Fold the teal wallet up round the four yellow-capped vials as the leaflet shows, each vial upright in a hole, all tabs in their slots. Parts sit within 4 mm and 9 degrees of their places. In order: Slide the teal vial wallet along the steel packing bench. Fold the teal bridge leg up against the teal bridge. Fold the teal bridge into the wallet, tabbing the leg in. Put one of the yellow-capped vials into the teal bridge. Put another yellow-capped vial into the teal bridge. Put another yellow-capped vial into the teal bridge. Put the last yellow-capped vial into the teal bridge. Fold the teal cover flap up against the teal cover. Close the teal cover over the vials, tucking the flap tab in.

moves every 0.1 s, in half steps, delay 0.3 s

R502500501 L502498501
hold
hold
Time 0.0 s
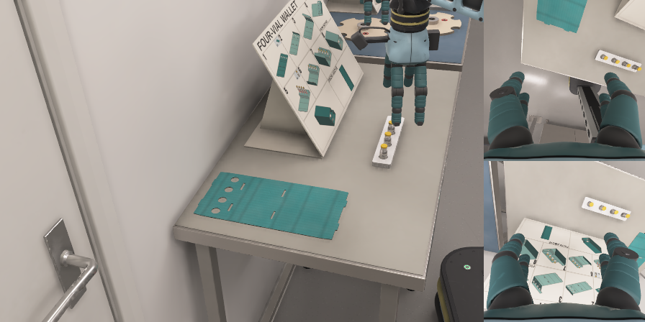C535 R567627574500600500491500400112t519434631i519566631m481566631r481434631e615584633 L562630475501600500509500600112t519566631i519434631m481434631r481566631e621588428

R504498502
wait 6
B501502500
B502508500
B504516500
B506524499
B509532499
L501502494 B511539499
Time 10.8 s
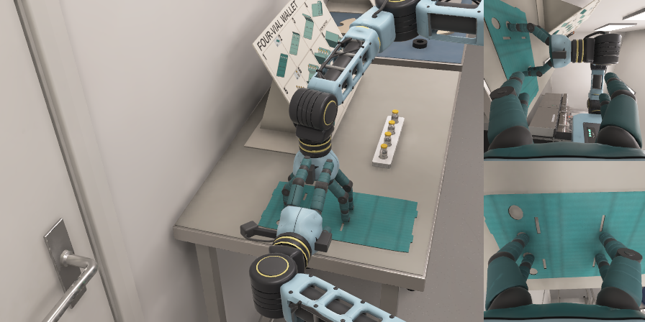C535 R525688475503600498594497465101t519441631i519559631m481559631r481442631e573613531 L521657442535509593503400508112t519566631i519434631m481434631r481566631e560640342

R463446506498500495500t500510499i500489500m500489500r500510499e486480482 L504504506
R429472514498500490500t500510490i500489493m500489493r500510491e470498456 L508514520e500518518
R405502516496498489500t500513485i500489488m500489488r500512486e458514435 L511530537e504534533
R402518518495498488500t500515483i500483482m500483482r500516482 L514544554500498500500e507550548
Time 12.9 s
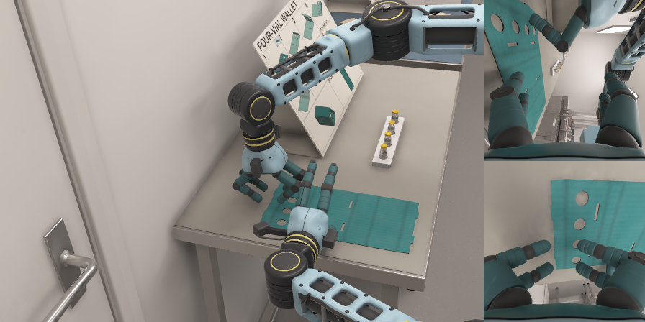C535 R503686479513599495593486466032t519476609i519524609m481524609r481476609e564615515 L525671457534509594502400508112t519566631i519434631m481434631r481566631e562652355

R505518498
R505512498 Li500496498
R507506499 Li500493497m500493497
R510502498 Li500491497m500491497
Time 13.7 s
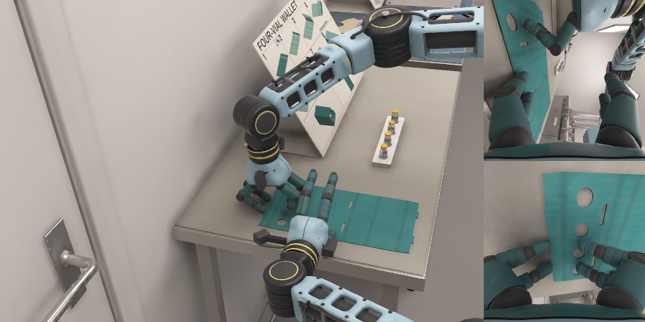C535 R505693479513599496593486466032t519476609i519524609m481524609r481476609e564619515 L525674457535509593503400509109t519566631i519441633m481441633r481566631e563653357

R507482499497500496500 L504508502i500485494m500486494
R507472499498500495500r500503499 Li500484493m500485493
R510462498497500492500r500504498 Li500484493m500484493
R513454495497498492500 Li500483492m500483492
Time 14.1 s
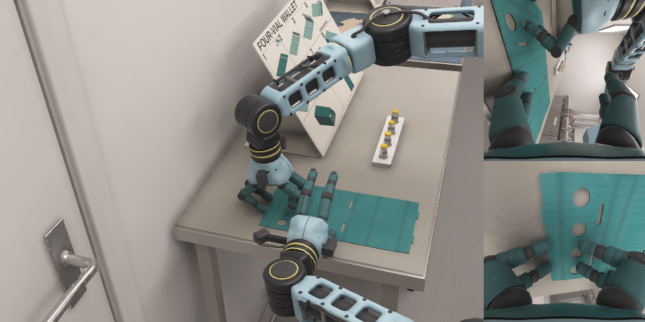C535 R505692478513599495593486465032t519476609i519524609m481524609r481474610e564618516 L525674457535509593503400508110t519566631i519439633m481439633r481566631e563653357

R521450493r500505497e504474511 Li500482492m500482492
R529448490r500506496e506470519 Li500481491m500482491
R537450487 Li500480491m500481491
R541458485 Li500480490m500480490
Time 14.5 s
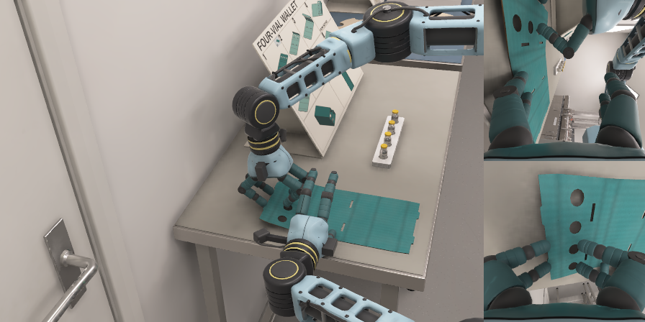C535 R506687478516598494592483465032t519476609i519524609m481524609r481473611e564616516 L525674457535509593503400508111t519566631i519439633m481439633r481566631e563653357

R536472486r500506496 Li500479490
R521488493r500506497 Li500479489m500480490
R499502502 Li500479489m500479490
R480514508 Li500479489
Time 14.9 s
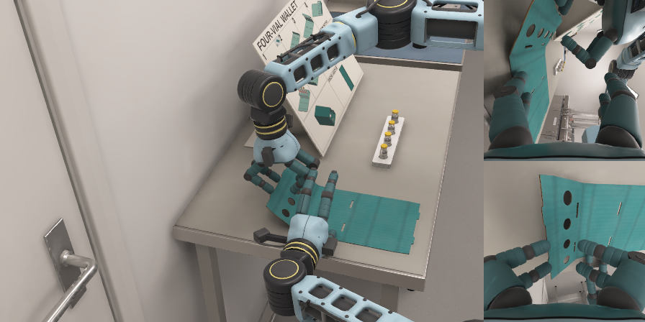C535 R511678477516598493592482465032t519476609i519524609m481524609r481475609e566611521 L525674457535509593502400508112t519566631i519438633m481438632r481566631e563653356

R464528514r500502501 Li500478488m500479489
R456542516r500501501
R454558517500500500500r500498502 Li500477488m500478488
R459570515r500497502 Li500477488m500478488
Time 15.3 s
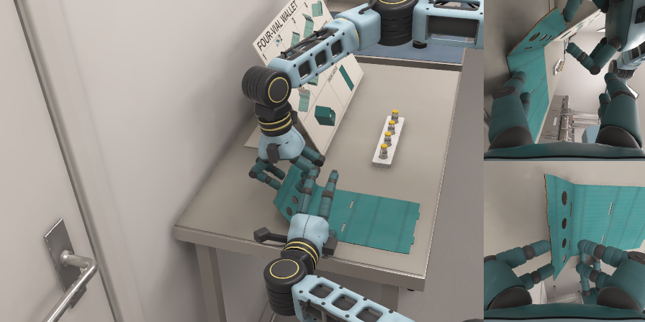C535 R512677476517598493592482466032t519476609i519524609m481524609r481479606e566611521 L525673457535508593503400508112t519566631i519437632m481437632r481566631e563653357

R475564510500500500500r500497502 Lm500478488
R494548504499500497500 Li500477487m500477488
R511526496
R521512493502500501500r500499500e505496513 Li500476486
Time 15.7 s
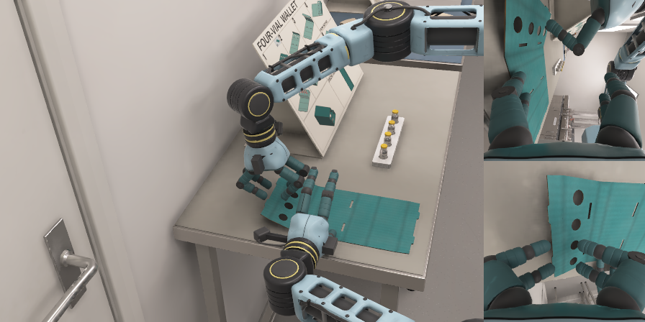C535 R505685479518598493592480466032t519476609i519524609m481524609r481479608e563617513 L525673457535508593503400507112t519566631i519436632m481436632r481566631e563653357

R521506495505500512500e514486536 L502516501497500501500m500477487
R515506496509500522500e518478545
R509508500511500532500 Lm500477486
R504510500513500537500 Li500476486m500476486
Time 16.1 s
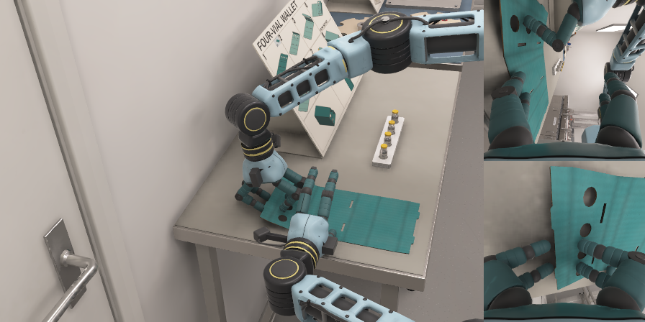C535 R505691479520598493592479466032t519476609i519524609m481524609r481477609e563620512 L525673457535508593502400507112t519566631i519436632m481436632r481566631e563653357

R502510501513500537500 Li500476486m500476486
R502512501513500537500r500501500 Lm500476486
R504508500512500535500t500503498i500499501m500499501r500505498 Li500475486
R508506497511500532500t500506497i500496500m500496500r500508496 Lm500475486
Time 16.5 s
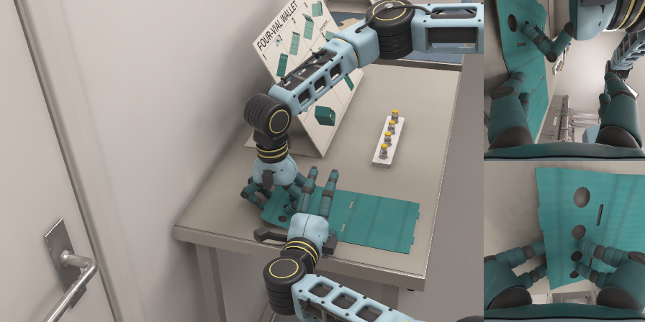C535 R506692478504600499594496465032t519475610i519523608m481523608r481474610e566616519 L525673457535508593503400507112t519566631i519435631m481435632r481566631e563653357

R513504495510500525500t500508496i500495499m500495499r500511494
R516502495507500517500t500506496i500497500m500497500r500509495 Lm500476485
R519502494503500508500t500505498i500498502m500498502r500506496 Li500475485
R521500493499500497500t500502500i500501503m500501503r500503498 Lm500475484
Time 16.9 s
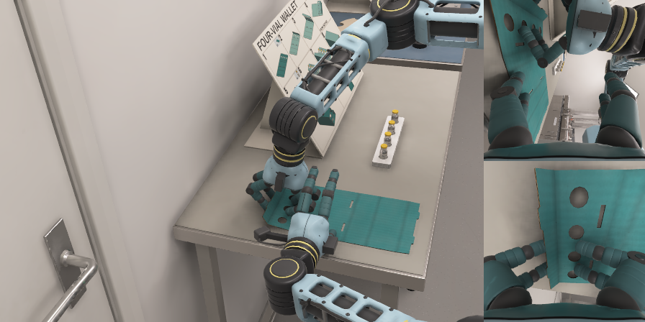C535 R507692478484599506592517465029t519475610i519520606m481520606r481475610e568614524 L525673457535508593503400507112t519566631i519435632m481435631r481566631e563653357

R522502491495500487500t500501500i500502503m500502503r500501499 Li500474484
R522502491493500479500i500503502m500503502 Lm500475485
R522506491490500471500t500501500r500501500
R524506492489498468500e493504488 Li500474484
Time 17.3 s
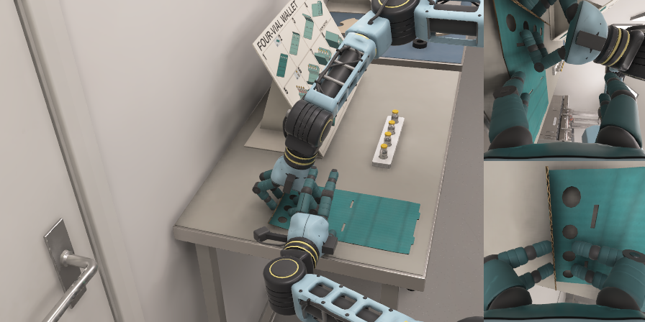C535 R509692477477597508591524466021t519479608i519516606m481516606r481478608e569613526 L525673457535508593503400508112t519566631i519435632m481435631r481566631e563653357

R521508493488498465500t500503499i500501500m500501500r500503499 Lm500474485
R516506495487500467500m500501500 Li500473483
R508508497490500475500t500500499i500504501m500504501r500502500
R504508497493500483500t500499500r500501500 Lm500475486
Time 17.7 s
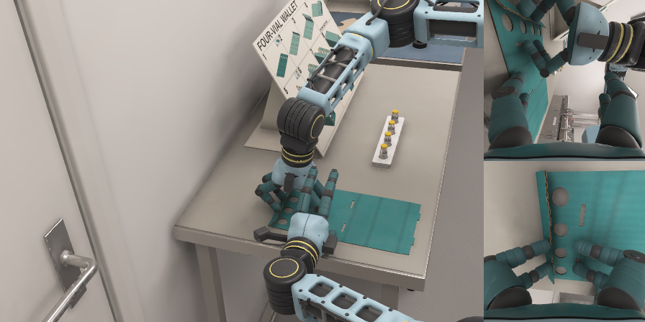C535 R512692476491600503593509465027t519475610i519519608m481519608r481475610e569614525 L525673457535508593502400508112t519566631i519435632m481435630r481566631e563653357

hold
R500506500
R497500501502500501500i500501500m500501500
R492492503503500504500r500500501
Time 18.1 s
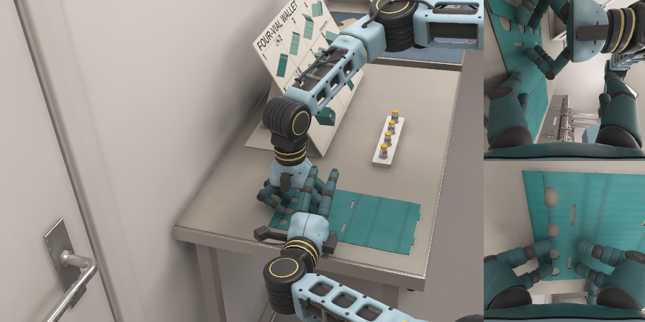C535 R514692475506600497593494465028t519477608i519521609m481522609r481476608e568615523 L525673457535508593503400507112t519566631i519434631m481434630r481566631e562652357

R483486507504500506500
R475484510
R470490512498500495500 Li500474485
R470498512493500483500i500501500m500501500r500499501
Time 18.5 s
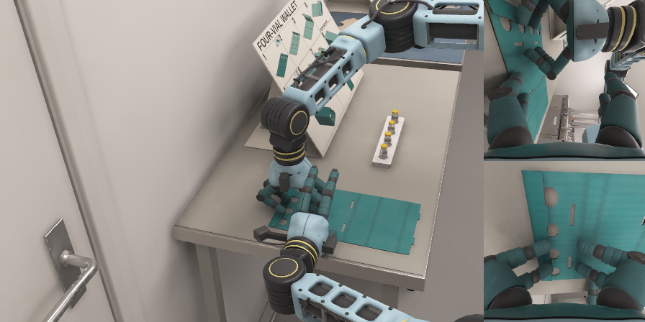C535 R514692475506600498593494465030t519477608i519523609m481523609r481477608e567615523 L525673457536508593503400507112t519566631i519434631m481434631r481566631e562652357

R475506510490500471500 Lm500475485
R483512507488500465500
R494510504489500472500
hold
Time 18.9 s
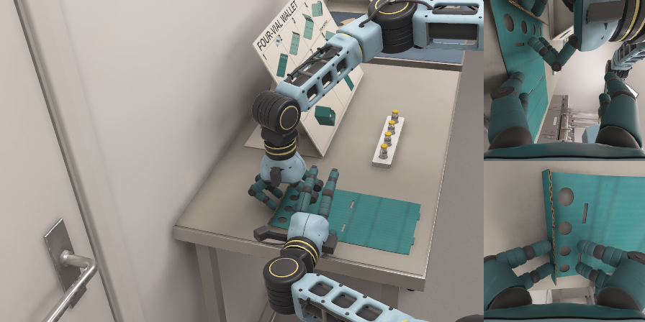C535 R509690477508600497593492465031t519477609i519523609m481523609r481476609e566615520 L525673457535508593503400507112t519566631i519434632m481434631r481566631e563652357

R500502500 Li500474483
R500502500
Li500474482
Lm500475484
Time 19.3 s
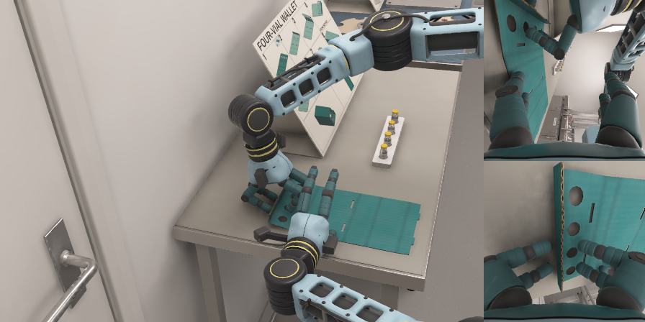C535 R508691478524597491590474466031t519477609i519524609m481524609r481476609e563619512 L525673457535508593503400507112t519566631i519434632m481434632r481566631e563653357

hold
hold
R498502504
hold
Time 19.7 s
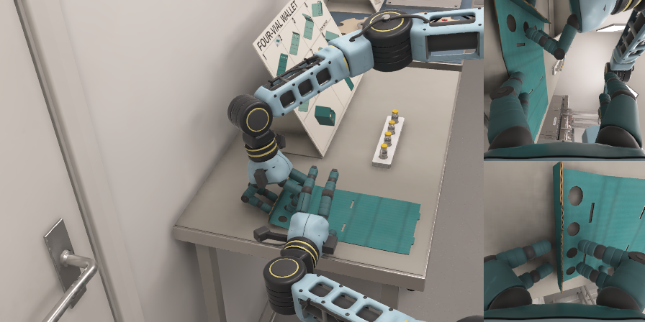C535 R508691478524597491590474466031t519477609i519524609m481524609r481476609e563619512 L525673457535508593503400507112t519566631i519434631m481434632r481566631e563652357

hold
Li500474485
hold
hold
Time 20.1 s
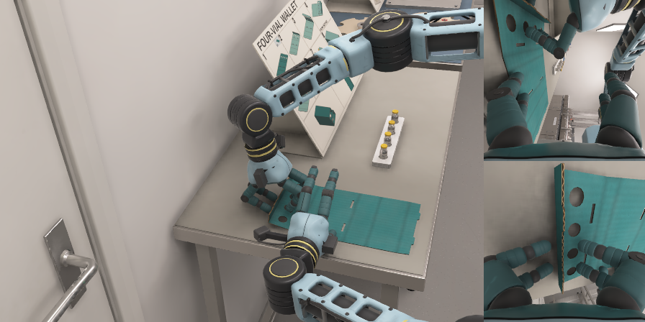C535 R508691478524597491590474466031t519477609i519524609m481524609r481476609e563619512 L525673457535508593503400507112t519566631i519434630m481434631r481566631e563652357

R509506500504502511500
R517506497508504520500
R520498496507504521500
R517484497505502513500
R521464495502500505500e513472529
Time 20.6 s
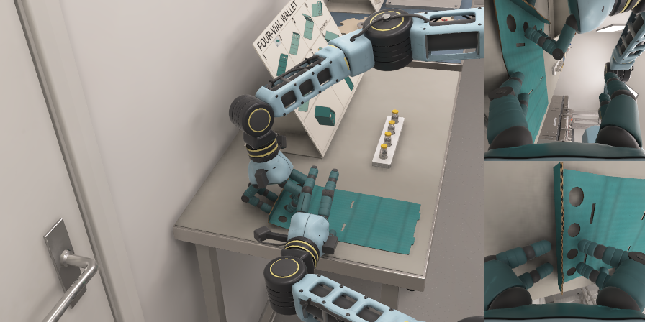C535 R508692478521597492591477465031t519477609i519524609m481524609r481476609e563619512 L525673457535508593503400507112t519566631i519434631m481434631r481566631e563653357

R532444489e513460529
R550436480r500501499
R553440479t500501500r500502499
R510468498496500494500 Li500474485
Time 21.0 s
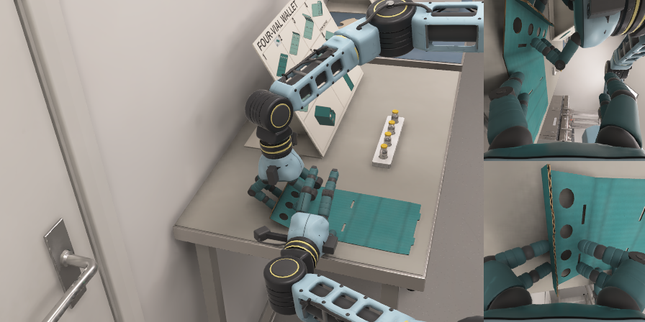C535 R511688477513599495592486463032t519475609i519524609m481524609r481475610e566616520 L525673457535508593503400507112t519566631i519434631m481434631r481566631e563653357

R457500519495500487500
R434550525494500481500 Lm500475486
R445586522492500480500
R470578512494500486500 Lm500476486
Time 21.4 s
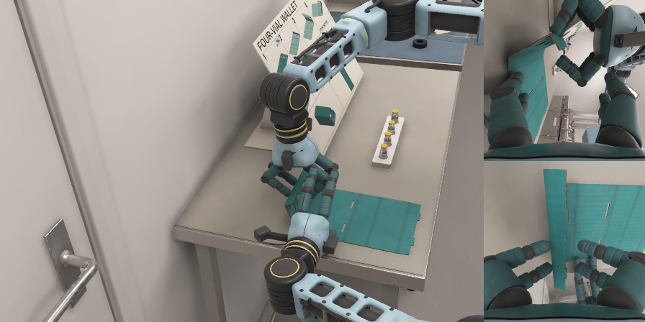C535 R517680475514599494592485464032t519476609i519524609m481524609r481476609e568610525 L525673457535508593503400507112t519566631i519434631m481434631r481566631e563652357

R488548507 Li500474483
Rr500499500
Li500474482
Li500474482
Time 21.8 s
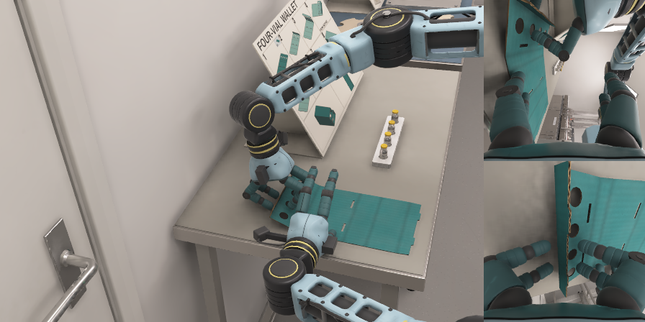C535 R509690478525596490590474464032t519476609i519524609m481524609r481476609e563618514 L525673457535508593503400507112t519566631i519434632m481434632r481566631e563652357

hold
Lm500475484
hold
R504500500501500503500
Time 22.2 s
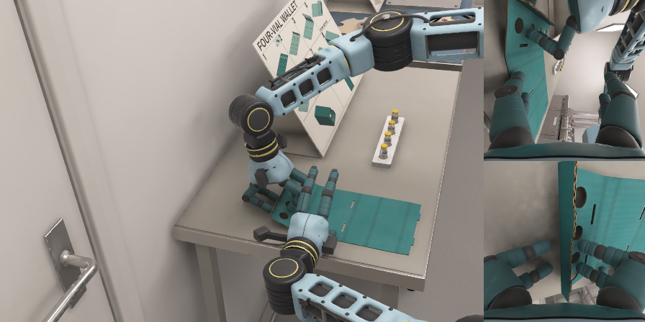C535 R508692478524597490590474464032t519476609i519524609m481524609r481476609e563620512 L525673457535508593503400508112t519566631i519434632m481434632r481566631e563652357

R513498497502500505500 Li500474484
R515490496505500513500
R518478495506500519500e513470542
R521468493506500519500e518462545 Li500474485
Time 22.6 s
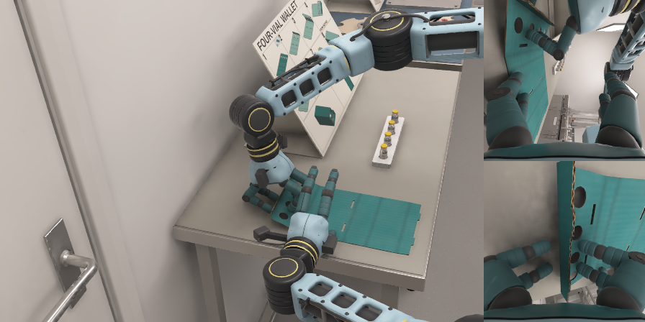C535 R509691478524597491590475464032t519476609i519524609m481524609r481476609e563619513 L525673457535508593503400508112t519566631i519434630m481434631r481566631e562652357

R525466490506500514500
R525482490
R520500492500500500500r500501500
R521510493 Li500474485m500475485
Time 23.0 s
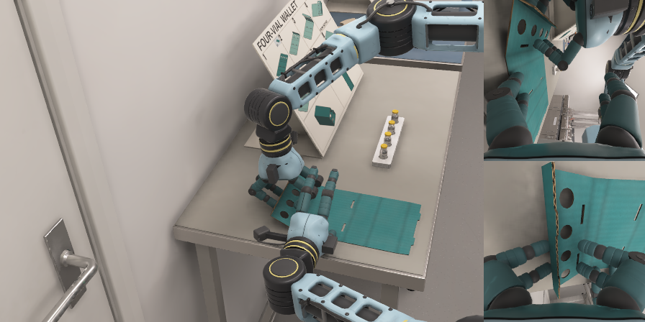C535 R512688477514599494592485464032t519476609i519524609m481524609r481475609e566615520 L525673457535508593503400508112t519566631i519434630m481434631r481566631e562653357

R524510492
R529494490502500501500t500499500
R535478488502500505500
R541468485504500511500r500501500 Lm500475485
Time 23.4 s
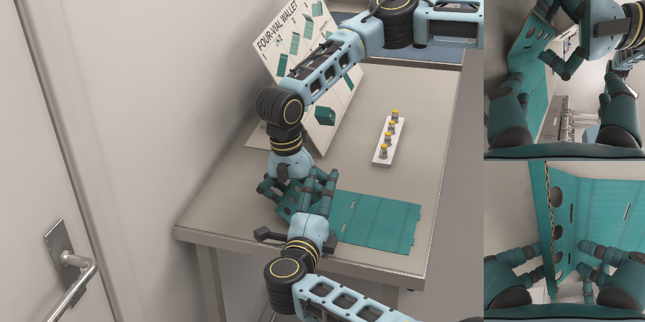C535 R515687475512599495592487463032t519476609i519524609m481524609r481476609e567613523 L525673457535508593503400507112t519566631i519434631m481434631r481566631e563653357

R549470482505500513500
R555476478506500514500t500501500e517472524
R560486478506500514500r500502500
R560498478505500513500
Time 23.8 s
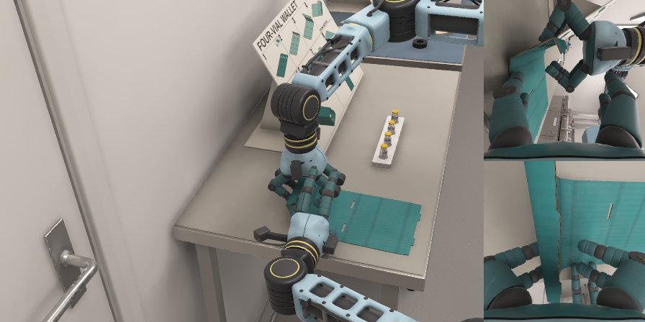C535 R521684473508600497593491463033t519475609i519524609m481524609r481475609e569611526 L525673457535508593503400507112t519566631i519434632m481434631r481566631e563653357

R558508477505500512500
R552514481504500511500r500502499
R544518484504500511500i500499500m500499500r500500499
R530520488504500511500t500503499i500495498m500495498r500504498
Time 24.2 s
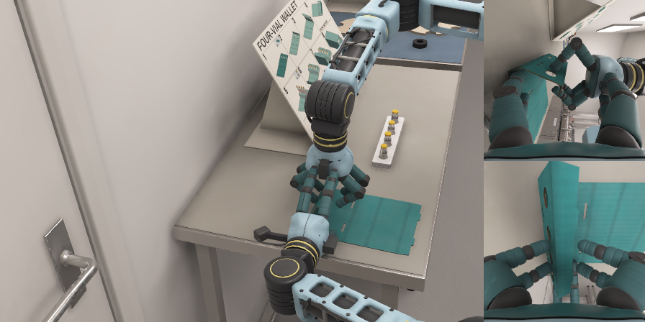C535 R531681469499600500593501463032t519476609i519524609m481524609r481475610e572607530 L525673457535508593503400507112t519566631i519434632m481434631r481566631e563653357

R520522492505500509500
R511522496504500511500t500504498i500495498
R504524500505500512500t500503499m500497499r500503499 Li500475483
R501518503t500503499i500497499m500497499r500503498
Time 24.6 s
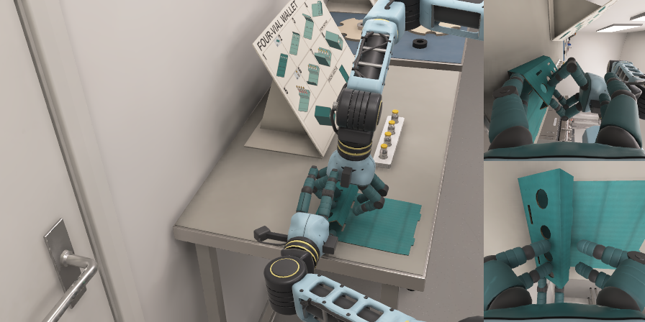C535 R538684466492600503592509463029t519477609i519522608m481522608r481476609e573608531 L525673457535508593503400507112t519566631i519434632m481434631r481566631e563653357

Ri500498500
R491504505501500503500t500502500i500498500m500498500r500503499
R485504508501500503500t500502500i500498500m500498500r500503500
R479504510500500504500t500502500i500497499m500497499r500503499
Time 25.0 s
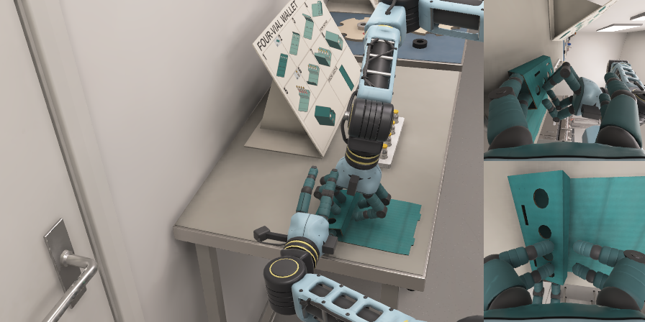C535 R538687466486599506592515463021t519480607i519518607m481518607r481479608e572609530 L525673457535508593503400507112t519566631i519434630m481434631r481566631e563653357

R479504510t500503500i500496499m500496499r500504499
Rt500503500i500496499m500496499r500504499 Li500475485
Ri500497500
Rt500501501i500498500m500499500r500500501 Li500475486
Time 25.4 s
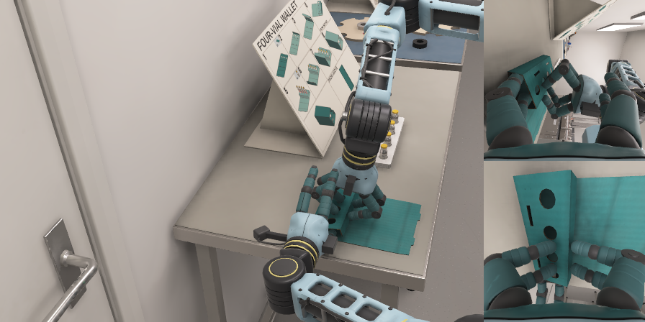C535 R536688467484599506591517463016t519483607i519515606m481516607r481482607e572609530 L525673457536508593503400508112t519566631i519434630m481434631r481566631e562652357

hold
R499500502t500501501i500498500m500498500r500500501 L499502502500500500500
Ri500497499
Rt500502500r500501500 Lm500476486
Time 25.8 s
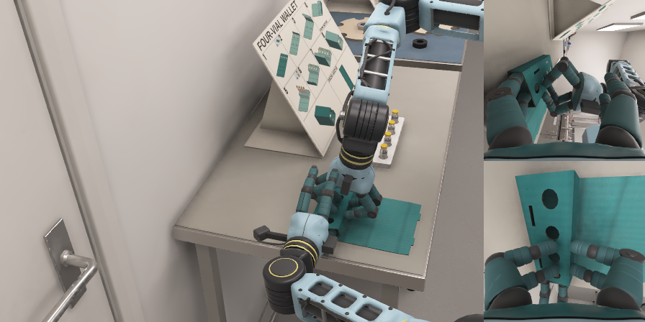C535 R535688467484598506591517463014t519485607i519514607m481514607r481485606e572609530 L525673457535508593503400507112t519566631i519434630m481434631r481566631e562652358

Rm500498500r500501500
Li500481488m500482488
Ri500497499m500497499r500501500 L498516499i500483489m500483489
R497504501i500498500m500499500 L498524499i500484489m500484489
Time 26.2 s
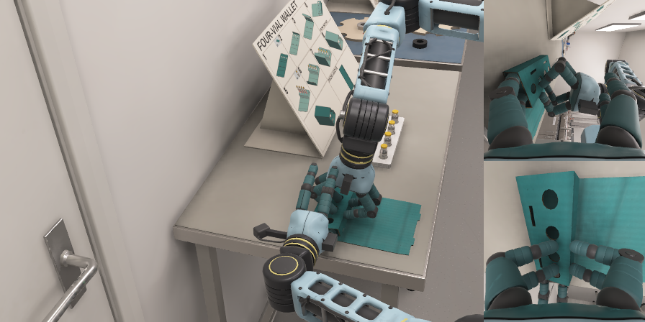C535 R535687467484598506591517463012t519485608i519514608m481514607r481485607e572609530 L525671457536507593502400507112t519566631i519429629m481429629r481566631e562652357

R496504500t500500501i500499500r500499501 L500532500496498503500i500484490m500485491
Rm500500501 L500530500i500484490m500485491
R497502501500500500500m500501500r500498501 Li500483490
Rt500499501i500500501r500498501 L501522503497500501500m500481489
